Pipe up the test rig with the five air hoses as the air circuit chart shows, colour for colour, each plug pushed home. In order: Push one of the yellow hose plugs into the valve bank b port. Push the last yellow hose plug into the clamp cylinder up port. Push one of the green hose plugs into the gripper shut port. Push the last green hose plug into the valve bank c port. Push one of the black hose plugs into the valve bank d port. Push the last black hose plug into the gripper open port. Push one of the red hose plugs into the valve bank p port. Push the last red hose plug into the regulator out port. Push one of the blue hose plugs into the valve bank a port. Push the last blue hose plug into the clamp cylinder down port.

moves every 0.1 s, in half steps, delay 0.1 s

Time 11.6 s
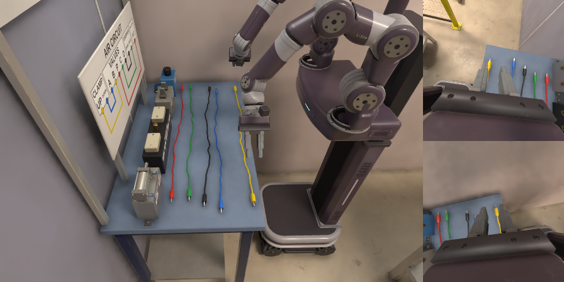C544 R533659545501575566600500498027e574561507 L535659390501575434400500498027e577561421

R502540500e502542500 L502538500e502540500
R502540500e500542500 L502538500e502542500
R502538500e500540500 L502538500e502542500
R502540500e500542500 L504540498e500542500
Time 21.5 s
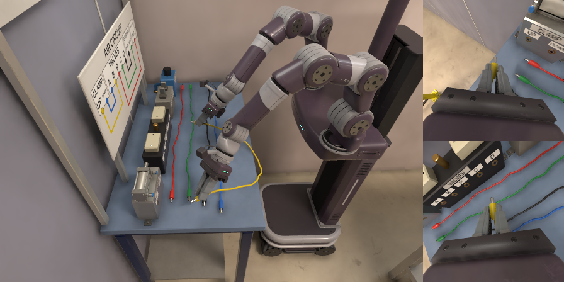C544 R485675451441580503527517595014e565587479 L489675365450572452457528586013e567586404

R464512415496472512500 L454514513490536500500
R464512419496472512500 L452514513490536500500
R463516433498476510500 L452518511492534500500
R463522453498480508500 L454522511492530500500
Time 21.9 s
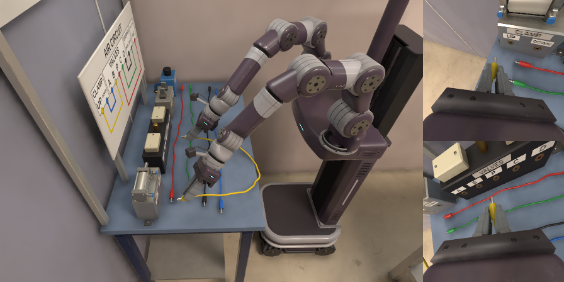C544 R476679434436576489506519598014e559596472 L478679368439570462482535592013e563593402

R466526475498484506500 L458528509494524500500
R470524491498488504500 L464530505496516500500
R482514500 L480520504498508500500
hold
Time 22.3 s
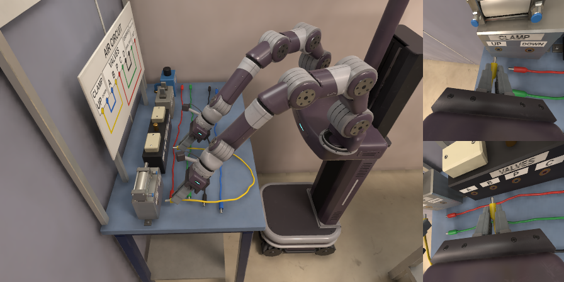C544 R469685429435574482496520598014e555603471 L469685369435569469497538592013e558601401

hold
hold
hold
hold
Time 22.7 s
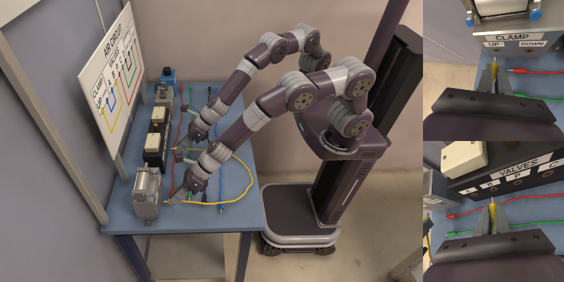C544 R469685429435573482496520598014e554603471 L469685369434569469497538592013e559601401

R500500504
hold
hold
hold
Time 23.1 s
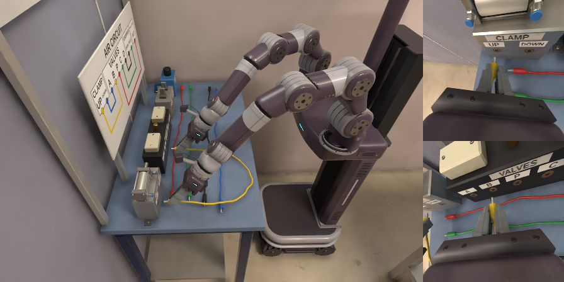C544 R469685429435574482496520598014e554603471 L469686369434569469497538592013e559601401

R490504506 L494498500502502500500
R480510508500502498500 L486500500502504500500
R480506506 L484502500
R486500504 L488500502
R492496502 L492496502
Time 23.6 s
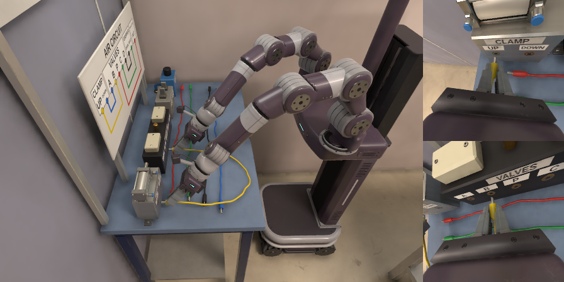C544 R465687430436574483497520598014e551605471 L466686369434569471498537593013e556602400

R494496502 L494494502
R494496502 L494496502
R494498502 L494498502
R494498502500500502500 L494498502
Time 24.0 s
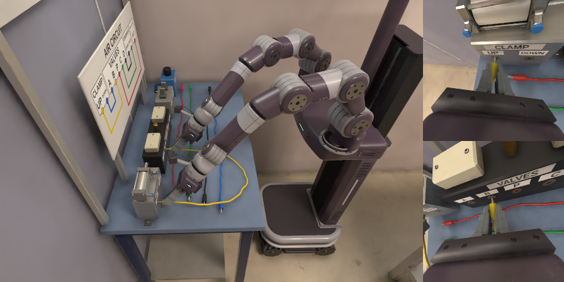C544 R463687430435574483497520598014e550605471 L464686369434569471498537593013e554602399

R494498502 L494498502
R496498504
hold
hold
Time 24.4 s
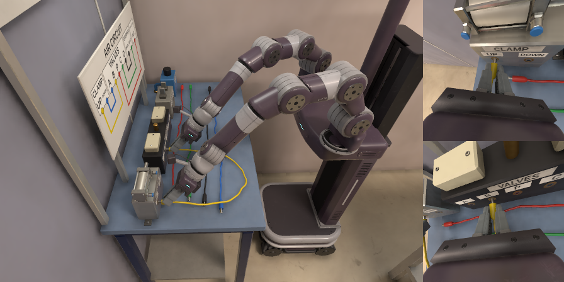C544 R462686430435574482496520598014e549606471 L463686369434569471498537593013e553602399

R488498502 L488496500
R478498502 L478496500
R470498501 L470496499
R470498501 L470496499
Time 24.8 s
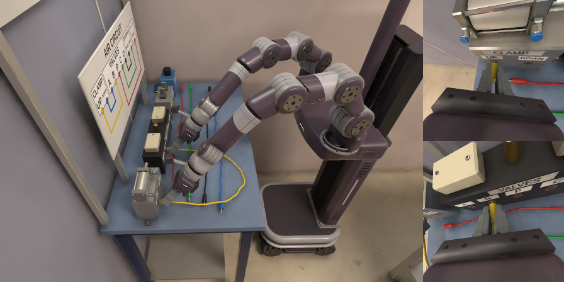C544 R461686429436575483497520598014e547607470 L462686369435570471499537593013e550601399

R470498501 L470496499
R470498501 L470498499
hold
R478498502 L480496500
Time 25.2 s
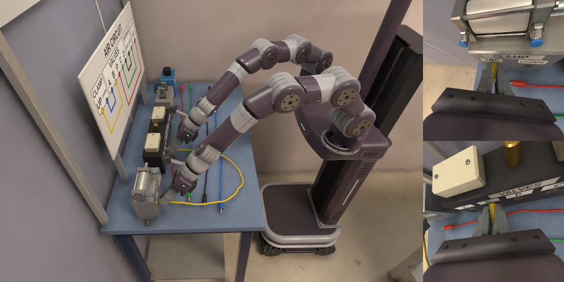C544 R460686429437575482497520598014e546608470 L460686369435570471499537593013e548601399

R488498502 L488496500
R496498502 L498496500
R504498502 L504496500
R508498502 L508496502
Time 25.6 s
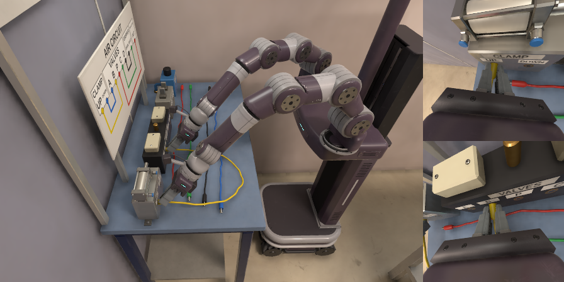C544 R460686429435574482497520598014e548607471 L460686369434570471499537593013e550601399

R508498502 L508496502
hold
hold
R508498502500500500514 L508496502500500500515
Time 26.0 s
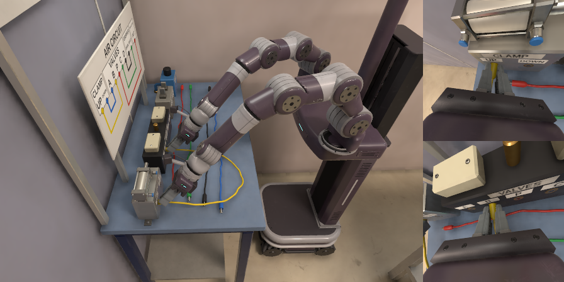C544 R460687429435574483497520598014e548607471 L460686369434569471499537593013e552602399

hold
hold
hold
R504496504 L504494504
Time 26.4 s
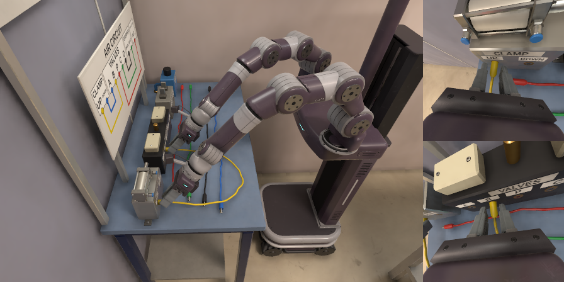C544 R461686429435574483497520598028e549607470 L462686369434569471498537593028e552601399

R518470508 L520468508
R534442517500502500500 L536442515500498500500
R541444539500514498500 L540446519502486502500
R535464561502524494500 L534466519506474502500
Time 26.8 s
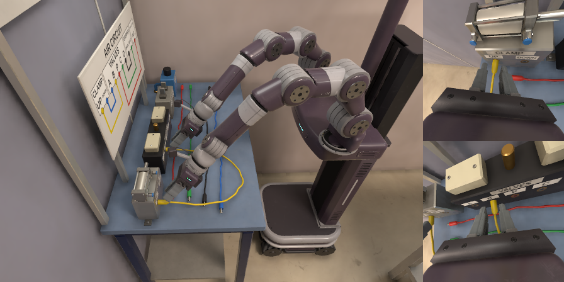C544 R466678433434574485501520598028e553597473 L467677371435569469495537593028e557593402

R525482576502532492500 L526482516508468502500
R520492584504536492500 L522490516508466502500
R522494588504536492500 L524490516508464504500
R524492588504536494500 L528490519508462504500
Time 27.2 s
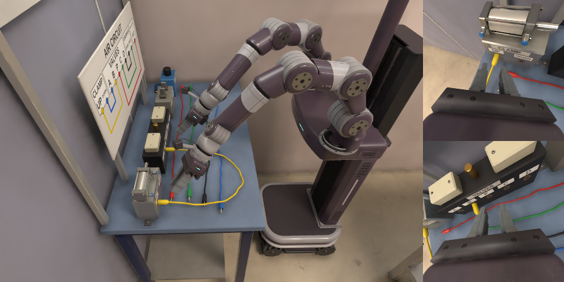C544 R470675450436577502525518595028e557591477 L472674374442570458471531591028e557588406

R524492590504536494500 L530490521508462504500
R524492590504536492500 L528492523508464502500
R522494588504536492500 L524492522506464502500
R522496588504538492500 L524494522506462504500
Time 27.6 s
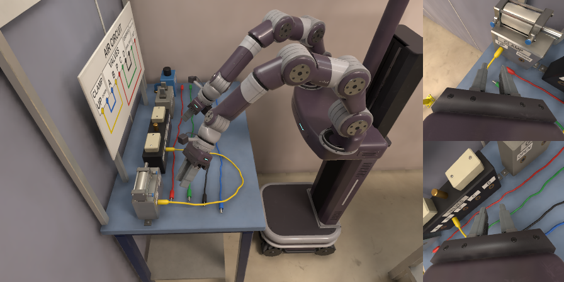C544 R475674468443580520549514586028e559587482 L477672378453571447447525581028e557586412

R520496586504538494500 L524496522508462504500
R518496586504536494500 L522498522508464504500
R514498586504536492500 L518500522508464504500
R510500588504538492500 L516500522508464504500
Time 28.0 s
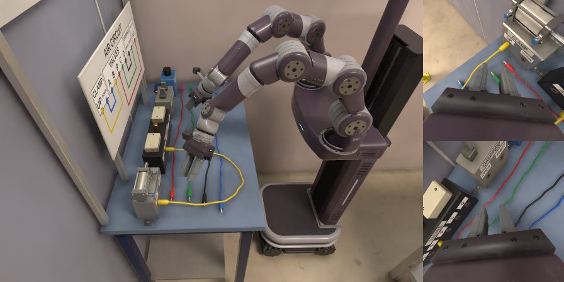C544 R479673486454582535570509570028e558586487 L481672382466572440426518565028e555587416

R506504592506536496500 L512502522506464504500
R502506596508536498500 L510504522504464506500
R498510600510536500500 L506504524502464508500
R494512600512536500500 L502506524502464508500
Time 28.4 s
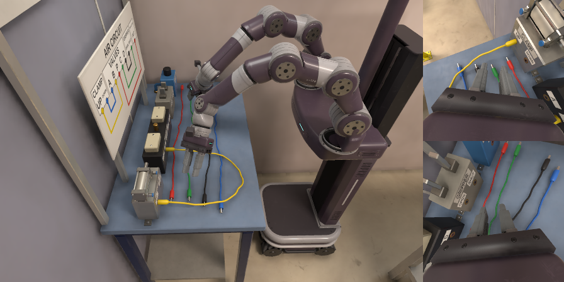C544 R479675506467580550586505550028e553589492 L483673387479573435411512543028e551591420

R490514598512536500500 L498510522500466508500
R486518598510536500500 L496514522500466508500
R484520598510534500500 L494514524500464510500
R484518598512534500500 L492516526500464510500
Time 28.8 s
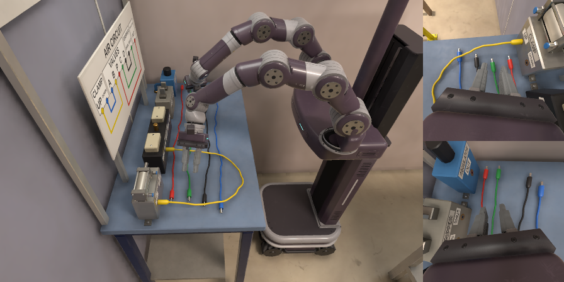C544 R476679527482576562596501526028e545598499 L481676392492572431402506518028e545599424

R484518598512534500500 L492516526500466510500
R486518590512532500500 L492516524500468508500
R493510558508520502500 L496510516500480506500
R500502522504508502500
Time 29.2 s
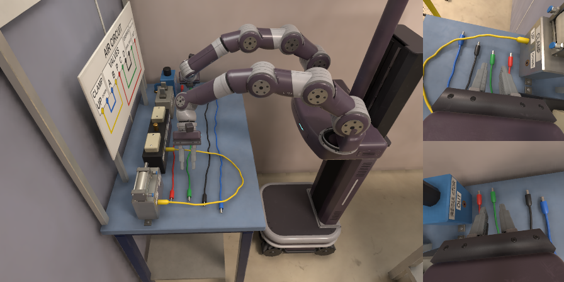C544 R473682544496572569600500506028e537610506 L479679397503572431400500496028e540609427

hold
L504496496500500500500
hold
hold
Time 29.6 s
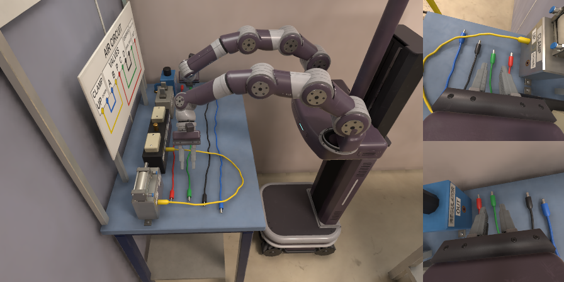C544 R473682544497571570600500505028e537610506 L479679397503572431400500495028e540609427

hold
hold
R504496498
R502496496 L504498498
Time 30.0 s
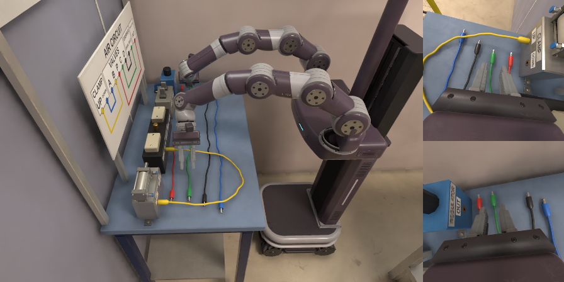C544 R473682544497571570600500505028e537610506 L479679397503572430400500495028e540609427

R502496496 L504498498
hold
hold
hold
R502514516 L502518484
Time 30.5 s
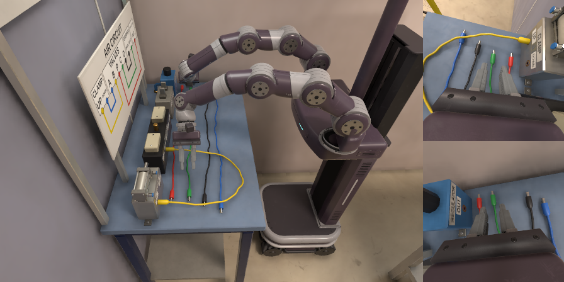C544 R473682544497571570600500505028e537610505 L480679397503572430400500495028e540609427

R499532530 L503536468
R497540536 L503544460502498500500
R497538536 L503544460
R499530530 L505540464
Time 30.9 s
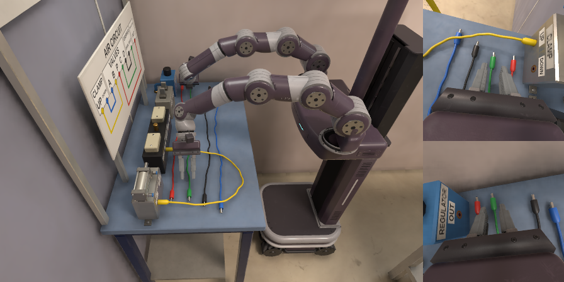C544 R472690551497571570600500505028e535616509 L480688389504572431400500494028e538613423

R502524526 L505534468
R502520520 L504528474
R502518518 L504520480
R502514512 L502514488
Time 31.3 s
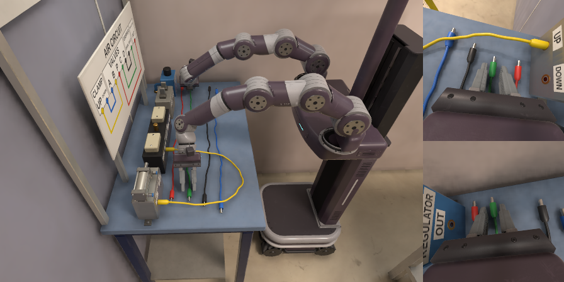C544 R472695556497571570600500505028e534620512 L480695384504572431400500494028e537617420

R502506504 L502510494
R502502498
R502500498
hold
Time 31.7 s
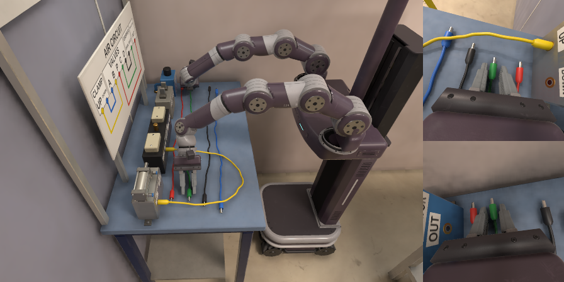C544 R472696556497571570600500505028e534621512 L480696383504572431400500495028e537618419

R502500498500498500472 L502502498500500500472
hold
hold
hold
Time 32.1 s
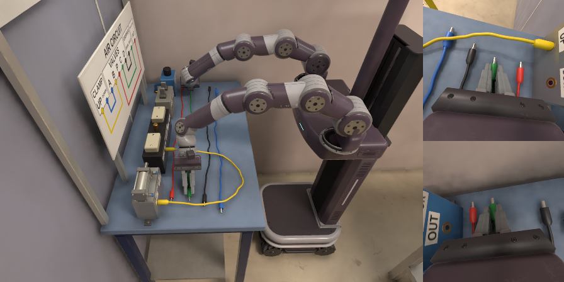C544 R472696556496571570600500506014e534621512 L480696383504572431400500494013e537618419

hold
hold
R502464494500494500500 L500466506500508502500
R504432486500488498500 L500432516502514502500
R510426478500478498500 L505428532504524502500
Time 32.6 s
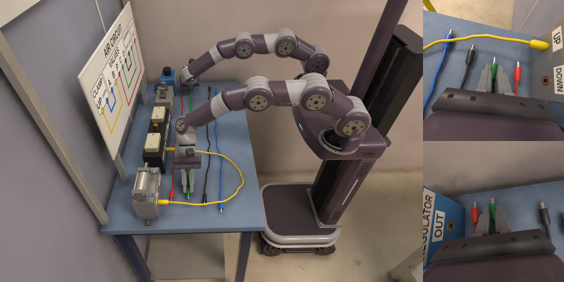C544 R471690555493571570599500510014e536614511 L479689385500573431400499500013e539611420

R516448474500470496500 L509448544506530500500
R519462470498466494500 L509464554506534500500
R519472468498466494500 L509472558506536500500
R521474466498464494500 L511476560506538498500
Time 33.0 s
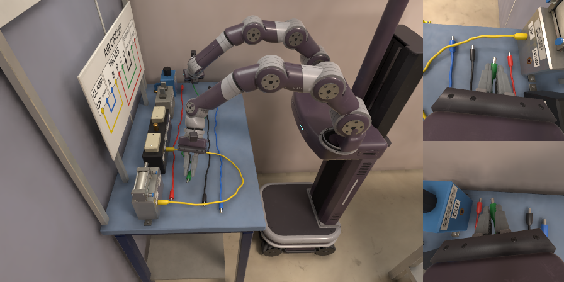C544 R475681549479572566594497534014e544599509 L481681395483575436403498525013e548598424

R523474464498464494500 L511476560508536498500
R523476462498464494500 L511476562508536500500
R521478462498466494500 L509478562508536500500
R517482462498464494500 L507482564508538500500
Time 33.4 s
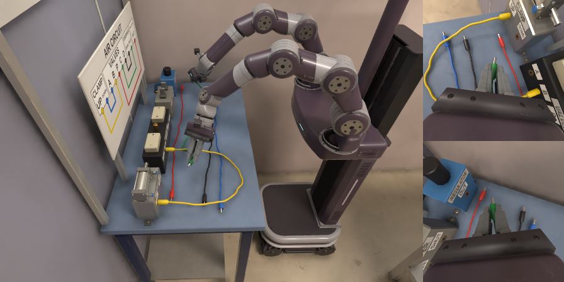C544 R479676541465574558581493558014e553589508 L483676409467578447413497550013e556589427

R513486462496464494500 L503484564508538500500
R509490462496464496500 L501488564508538500500
R507492462498464496500 L499492564508536500500
R501496466502464498500 L495494562504536502500
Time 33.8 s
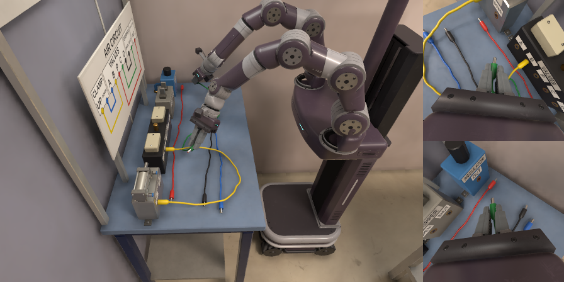C544 R481674533454576545563492578014e559583507 L483674423454580462430494572013e561584429

R497500468504464502500 L491498560502538506500
R493504468504464502500 L487502560502538508500
R491508466504464502500 L487506560502536508500
R487512466504464504500 L483508560502536508500
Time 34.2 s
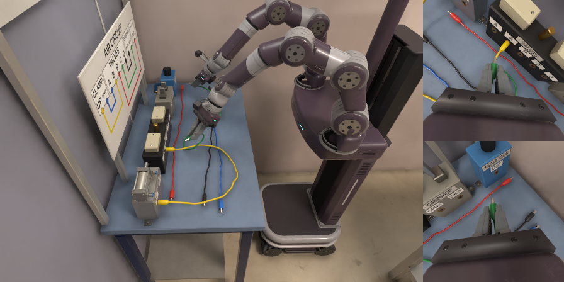C544 R479675526442574534540490591014e562583507 L480675436442578477453491588013e563584432

R483514466504464504500 L479510562502538508500
R481516464504464504500 L479514562502538508500
R481518464504464504500 L477516562500536510500
R479520468504466502500 L473518555502534510500
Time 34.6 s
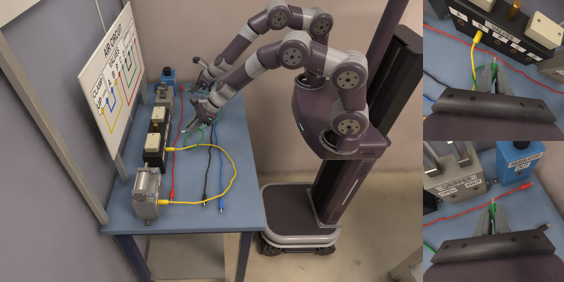C544 R474679518433572519515487598014e563590508 L475678449434575494479490597013e562589434

R476522474502470502500 L471522547502532508500
R470528483502476502500 L467528527502526504500
R470530491502484502500 L466530511502518502500
R480518496500492500500 L478520502
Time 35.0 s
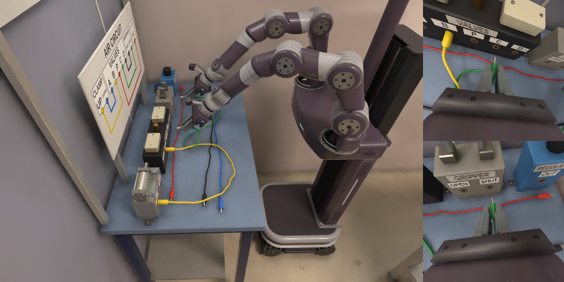C544 R468685515431572508497485599014e561599509 L469684456432573507498488599013e558597434

hold
hold
hold
R502498500
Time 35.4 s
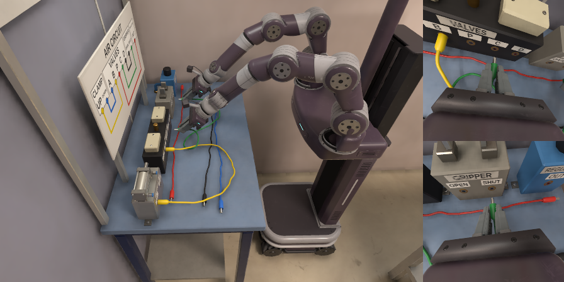C544 R467686514431572507496486599014e561600509 L468685456432573508499488599013e557598434

hold
L500500498
hold
hold
hold
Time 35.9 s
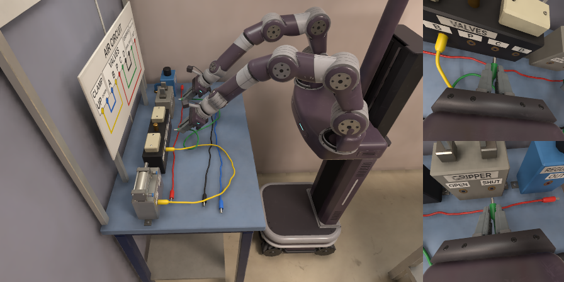C544 R467686514431572507496486599014e561600509 L468685456432573508499488599013e557598434

hold
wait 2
R488496500500500502500 L488500496500500502500
R476496502 L476502494500500504500
R476498502 L478504496
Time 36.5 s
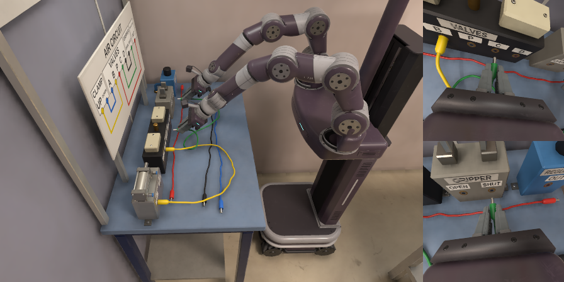C544 R465686515430571507496486599014e558600509 L465686456431572508499488599013e555600434

R484496500 L484500498
R492494498 L492496500
R496496498 L494496500
R496498498 L494498498
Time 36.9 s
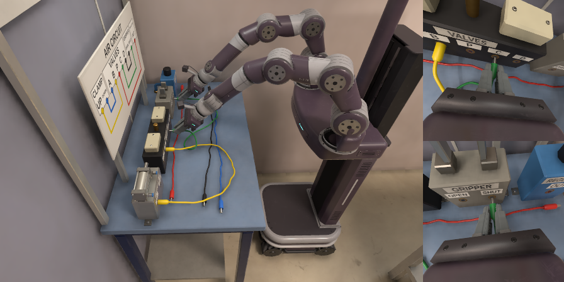C544 R462686515430571507496486599014e556600509 L462686456431572508499488599013e553600434

R494498500 L492498498
R492498500 L494498500
R492498500 L492498498
hold
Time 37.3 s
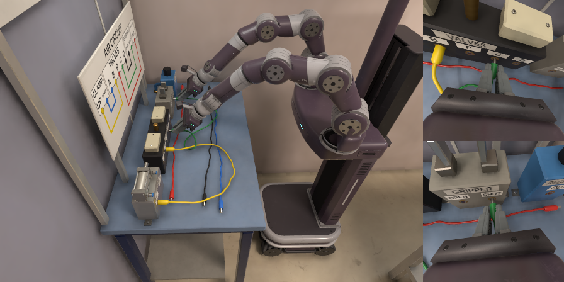C544 R460686515430571507496486599014e554600510 L461686456431572508499488599013e552600434

hold
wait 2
R488498500 L488498498
R478498500 L478498498
R470498499 L470498497
